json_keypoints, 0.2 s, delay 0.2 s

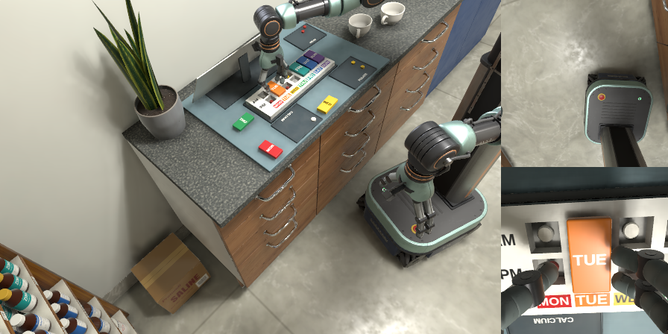R 575 -350 75, 1 0 -100, -94 -34 -1, 41, tips 0 -29 145, 12 28 146, -12 29 147. L 522 242 125, 0 0 -100, 0 -100 0, 126, tips 0 75 145, 12 -74 147, -12 -74 147. Base. Camera 931 496 918, -14 -56 -82, -90 41 -13
{"right": {"points": [574.1, -350.5, 195.1, 603.4, -339.8, 75.3, 546.1, -360.8, 75.0], "thumb": [0.0, -29.4, 145.3], "index": [11.5, 28.4, 146.0], "middle": [-11.5, 29.1, 146.9]}, "left": {"points": [521.9, 241.6, 244.7, 521.7, 168.7, 124.6, 521.8, 314.8, 124.8], "thumb": [0.0, 75.1, 145.4], "index": [11.5, -74.1, 146.5], "middle": [-11.5, -74.1, 146.5]}, "base": [0.0, 0.0, 0.000]}

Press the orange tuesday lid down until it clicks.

{"right": {"points": [594.0, -344.6, 188.7, 625.9, -333.1, 69.7, 568.7, -354.1, 67.9], "thumb": [0.0, -28.9, 145.3], "index": [11.5, 28.3, 147.0], "middle": [-11.5, 29.2, 147.1]}, "left": {"points": [522.6, 241.8, 244.2, 522.3, 168.8, 124.1, 522.3, 314.9, 124.2]}, "base": [0.3, -0.1, 0.000]}
